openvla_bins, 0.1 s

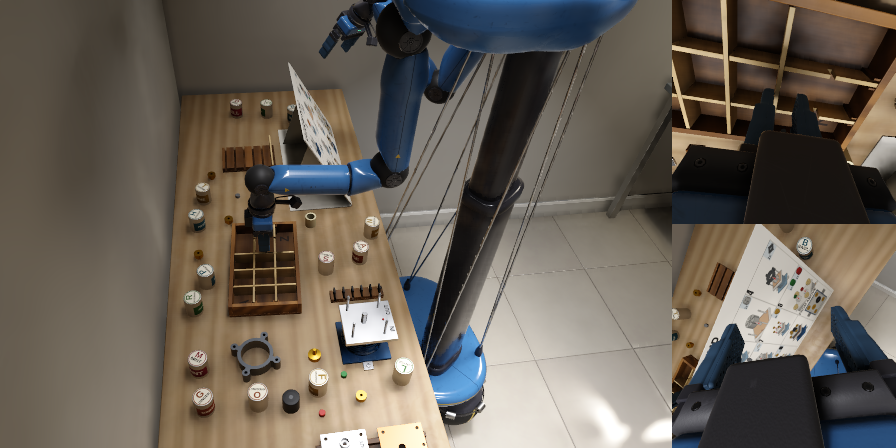R -3 -530 1685, -50 45 74, 64 -39 67, 94. L -193 51 1493, -5 70 71, -10 -71 70, 22. Base. Camera 2017, 5 -71 -71

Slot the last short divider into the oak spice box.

128 128 128 128 128 128 255 131 114 133 128 128 128 59 128 128 128
